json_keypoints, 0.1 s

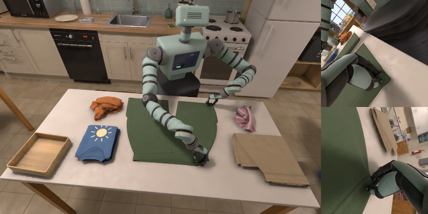R 709 -198 835, 28 -13 -95, 44 90 0, 10, tips 13 30 103, 18 53 104, 3 53 105. L 372 99 833, 0 -1 -100, 49 87 -1, 8, tips 13 -31 103, 18 -51 105, 4 -52 105. Base. Camera 1013 -549 1610, -66 28 -70, 36 93 2
{"right": {"points": [675.7, -182.1, 948.8, 702.2, -211.4, 834.5, 715.3, -184.6, 834.5], "thumb": [13.4, 30.3, 103.3], "index": [17.6, 52.9, 104.4], "middle": [3.4, 52.6, 104.7]}, "left": {"points": [371.6, 99.9, 953.0, 378.5, 111.1, 832.9, 364.9, 87.1, 833.1], "thumb": [13.0, -31.0, 103.4], "index": [17.5, -50.9, 104.6], "middle": [3.8, -51.7, 104.5]}, "base": [0.0, 0.0, 0.000]}

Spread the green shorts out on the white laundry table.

{"right": {"points": [675.6, -185.2, 946.1, 703.8, -210.5, 831.8, 712.6, -192.5, 831.7], "thumb": [14.5, 42.8, 99.2], "index": [17.6, 44.7, 102.3], "middle": [3.4, 49.6, 103.5]}, "left": {"points": [370.1, 97.5, 951.6, 377.4, 109.8, 831.5, 362.6, 83.8, 831.7], "thumb": [12.6, -30.7, 104.8], "index": [18.0, -50.2, 105.5], "middle": [3.8, -49.6, 105.4]}}
